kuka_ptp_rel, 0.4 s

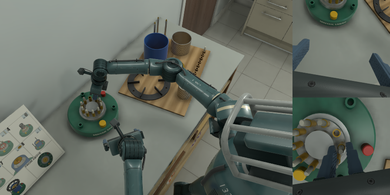R joints 92 47 -91 54 89 -77 9, 627 -429 120, 24 -1 -97, -4 -100 0, 19. L joints 103 12 -85 94 -90 58 -159, 462 -142 260, 27 -59 -76, -91 -42 1, 110. Torso joints 372. Base. Camera 358 297 1127, 2 -59 -81, -100 -6 2

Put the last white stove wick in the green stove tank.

R: PTP_REL {A1 3.40, A2 2.71, A3 1.27, A4 2.87, A5 -0.47, A6 -4.40, A7 0.52}
R: GRIP(21.6)
L: PTP_REL {A1 0.03, A2 -0.04, A3 -0.01, A4 0.00, A5 -0.02, A6 0.01, A7 0.05}
